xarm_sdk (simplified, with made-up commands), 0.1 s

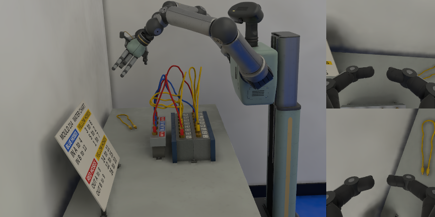R 671 -175 400, 70 3 -71, -67 -28 -68, 17, tips 0 -18 129, 23 102 129, 0 17 131, -23 102 129. L 678 222 402, 70 -12 -71, -5 -99 12, 17, tips 0 18 129, 23 -102 129, 0 -17 131, -23 -102 130. Base. Camera 459 1930 726, 2 -95 -30, -100 -1 -5
right.set_servo_cartesian([671.3, -174.7, 400.0, -136.1, -10.3, -76.9])
right.set_gripper_position(115)
right.move_thumb(0.0, -18.2, 129.0)
right.move_index(23.0, 102.4, 129.0)
right.move_middle(0.0, 16.6, 130.6)
right.move_ring(-23.0, 102.1, 129.4)
left.set_servo_cartesian([678.3, 222.2, 402.0, 170.4, -44.3, 3.7])
left.set_gripper_position(114)
left.move_thumb(0.0, 17.8, 128.7)
left.move_index(23.0, -102.4, 129.3)
left.move_middle(0.0, -16.8, 130.6)
left.move_ring(-23.0, -102.2, 129.6)
base.move(0.0, 0.0, 0.0)

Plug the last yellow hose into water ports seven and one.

right.set_servo_cartesian([670.0, -172.5, 396.5, -137.3, -10.0, -76.6])
right.set_gripper_position(114)
right.move_thumb(0.0, -17.9, 128.7)
right.move_index(23.0, 102.9, 128.9)
right.move_middle(0.0, 16.5, 130.3)
right.move_ring(-23.0, 101.9, 129.3)
left.set_servo_cartesian([677.1, 222.3, 402.8, 170.5, -44.4, 3.7])
left.set_gripper_position(116)
left.move_thumb(0.0, 18.8, 128.9)
left.move_index(23.0, -102.9, 129.5)
left.move_middle(0.0, -16.1, 131.1)
left.move_ring(-23.0, -102.8, 129.3)
base.move(0.1, 0.0, 0.0)
